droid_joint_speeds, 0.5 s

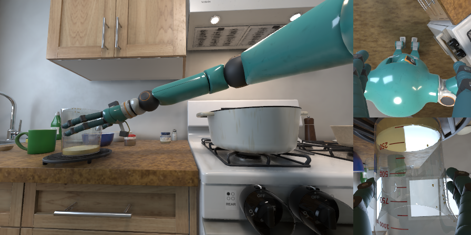R joints -64 147 82 89 121 -7 -107, 674 -106 99, 65 65 -40, -70 71 1, 109, tips 0 -64 148, 12 61 150, -12 63 148. L joints 168 35 -77 66 -38 115 -7, 300 -49 402, 0 0 -100, 0 -100 0, 126, tips 0 75 145, 12 -74 147, -12 -74 147. Torso joints 410. Camera 164 -59 108, 74 -67 7, -67 -74 0

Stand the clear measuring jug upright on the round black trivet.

[0.00, 0.00, 0.00, 0.00, 0.00, 0.00, 0.00, 0.00, 0.000, -0.030, -0.006, 0.000, 0.025, -0.003, 0.000, 0.024, -0.002, 0.00, 0.00, 0.00, 0.00, 0.00, 0.00, 0.00, 0.00, 0.000, 0.000, 0.000, 0.000, 0.000, 0.000, 0.000, 0.000, 0.000, 0.000]
